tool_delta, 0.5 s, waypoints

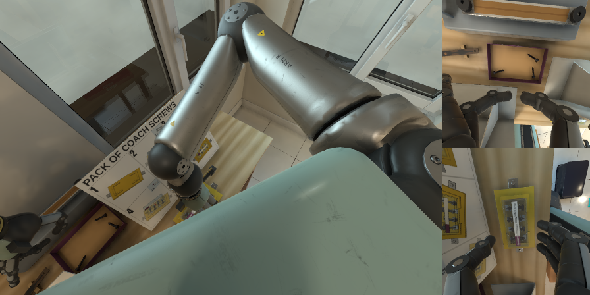R -81 608 136, -2 100 2, 82 2 -58, 72, tips 0 -46 144, 23 44 147, 0 44 147, -23 44 147. L -441 529 25, 0 100 0, 56 0 83, 12, tips 0 15 129, 23 -102 129, 0 -14 131, -23 -103 129. Camera 709, 0 87 49, 100 0 0

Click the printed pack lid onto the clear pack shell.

R508498457498500500501t500500500i500500500m500500500 L500500500t500501500i500500500m500500500r500500500
